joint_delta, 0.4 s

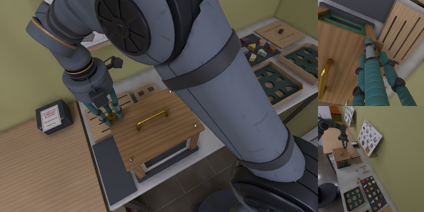R joints -44 14 36 85 -20 71 -144, 530 315 214, 0 -1 -100, 42 91 -1, 34. Torso joints 856. Base. Camera 192 273 670, 53 -19 -82, -46 -89 -9

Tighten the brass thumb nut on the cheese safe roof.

R518476498504503498334500 B500500500
